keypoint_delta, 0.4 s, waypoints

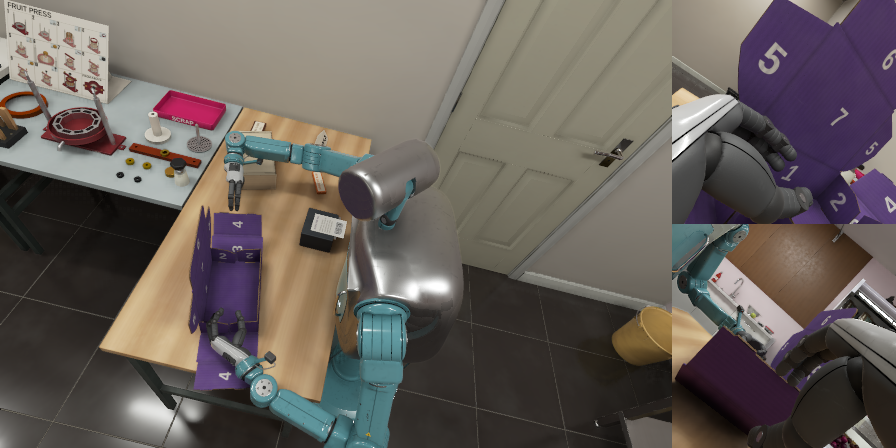R -171 953 801, 5 75 -65, 6 -66 -75, 55, tips 15 11 124, 21 82 125, 4 82 125. L -131 987 438, -7 7 100, 99 14 6, 29, tips 16 -25 124, 21 -69 125, 4 -70 125. Base. Camera 1070, 13 77 62, 99 -16 0

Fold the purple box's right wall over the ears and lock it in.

R499536497503489479501487493t500501500i500500500m500499500 L499517499506499501496500501t482504498i500499500m497498500 B500500500
